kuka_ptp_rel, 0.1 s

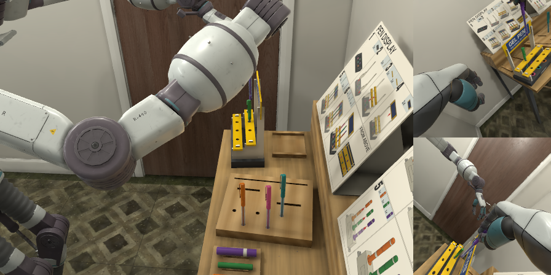R joints 91 19 -50 76 100 -73 -50, 795 104 328, 5 33 -94, -10 94 33, 0, tips 23 58 150, 29 76 156, 6 76 155. L joints 87 74 -69 100 79 -43 5, 750 441 194, 12 -4 -99, -92 36 -12, 32, tips 23 -65 146, 30 -117 155, 6 -118 155. Torso joints 482. Base. Camera 724 -938 769, -5 83 -56, 100 2 -6

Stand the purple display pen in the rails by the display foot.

R: PTP_REL {A1 -1.16, A2 -0.02, A3 -0.08, A4 -0.05, A5 -0.47, A6 0.50, A7 -0.87}
L: PTP_REL {A1 -0.04, A2 0.03, A3 0.00, A4 -0.04, A5 0.08, A6 0.06, A7 -0.09}
L: GRIP(32.4)
